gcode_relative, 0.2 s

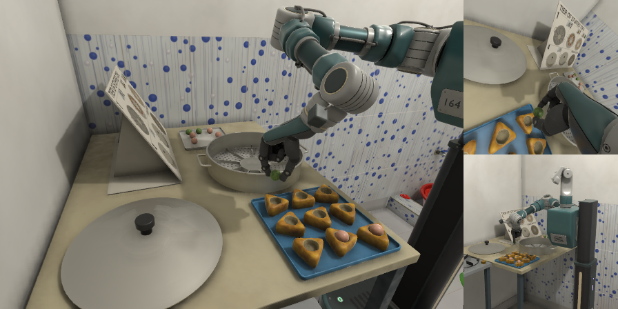R 514 -86 912, 0 0 -100, 58 -82 0, 8, tips 15 31 124, 15 64 125, 7 43 69, -10 41 61, -22 40 55. Base. Camera 787 320 1194, -34 -83 -45, -93 37 3

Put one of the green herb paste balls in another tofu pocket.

G91 G1 X-2.0 Y45.8 Z-6.9 A0.0 B0.0 C0.0 S0.0
